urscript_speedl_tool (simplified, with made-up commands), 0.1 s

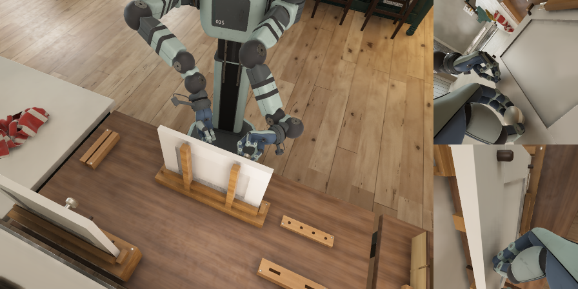R 4 713 511, 35 1 -94, 0 100 1, 0, tips 11 34 104, 19 38 104, 5 41 105, -9 35 51. L 121 718 468, -42 -1 -91, 90 12 -42, 23, tips 16 -21 104, 20 -58 105, 4 -55 105, -8 -36 47. Base. Camera 1007, 3 81 58, 100 -4 0

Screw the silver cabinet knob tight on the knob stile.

right: speedl(in_tool([0.000, 0.000, 0.000, 0.00, 0.00, 0.00]), a=5)
right: rq_move(255)
right: set_thumb([0.000, 0.000, 0.000])
right: set_index([0.000, 0.000, 0.000])
right: set_middle([0.000, 0.000, 0.000])
right: set_ring([0.000, 0.000, 0.000])
left: speedl(in_tool([0.000, 0.000, 0.000, 0.00, 0.00, 0.00]), a=5)
left: rq_move(227)
left: set_thumb([0.020, 0.090, 0.029])
left: set_index([0.010, -0.050, 0.010])
left: set_middle([-0.009, -0.030, 0.010])
left: set_ring([0.000, 0.000, 0.000])
set_base([0.000, 0.000, 0.00])
